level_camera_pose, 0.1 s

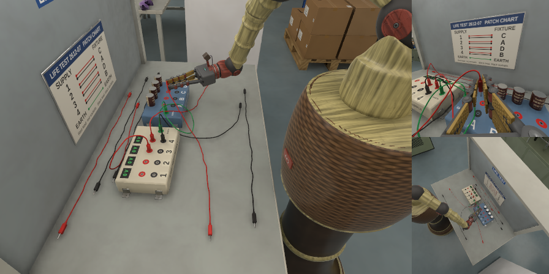R -139 570 934, -94 14 -32, -33 -5 94, 11. Base. Camera 730, 0 68 73, 100 0 0
R465643484406514468467495594011 B500500500

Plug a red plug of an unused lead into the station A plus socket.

R461648483404508472472499596000
